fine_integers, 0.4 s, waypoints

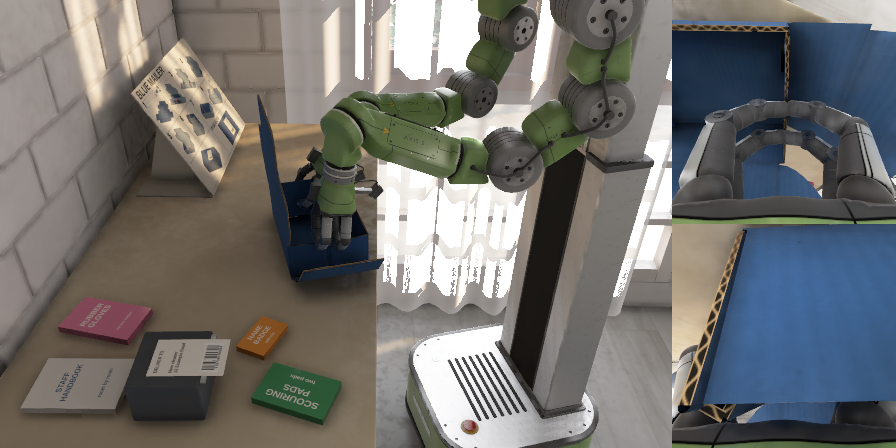R 523 -95 26, 56 1 -83, -1 100 0, 35, tips 18 -26 129, 18 25 129, -18 20 128, -18 -26 129. L 513 129 66, 17 0 -98, 0 100 0, 0, tips 18 8 130, 18 -3 128, -18 -5 130, -18 5 130. Base. Camera 698 1085 754, -17 -82 -55, -98 22 -2
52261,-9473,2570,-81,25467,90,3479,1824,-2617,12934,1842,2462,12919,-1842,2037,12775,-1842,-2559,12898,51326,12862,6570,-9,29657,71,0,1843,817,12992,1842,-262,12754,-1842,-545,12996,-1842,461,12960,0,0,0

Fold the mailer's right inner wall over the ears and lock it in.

52243,-10071,2240,-64,25470,12,1484,1824,-1592,12749,1842,1338,12600,-1842,1112,12600,-1842,-1126,12541,51134,12929,5714,22,29701,75,0,1842,-865,11777,1842,1906,11270,-1842,1964,11111,-1842,-1997,11172,-7,19,4
